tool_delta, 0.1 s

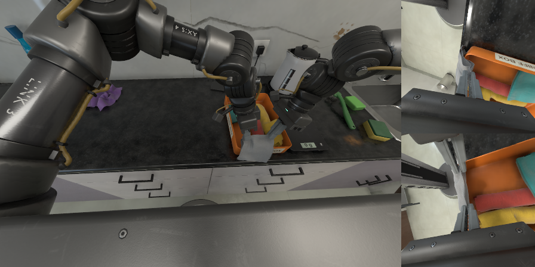R 262 412 272, -28 94 -22, -8 20 98, 4. L 169 412 266, 30 93 -19, -2 21 98, 5. Base. Head -3 56. Camera 522, 0 83 56, 100 0 0

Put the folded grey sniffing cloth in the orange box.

R498522506499500500499 L503523505499500500495 B500500500
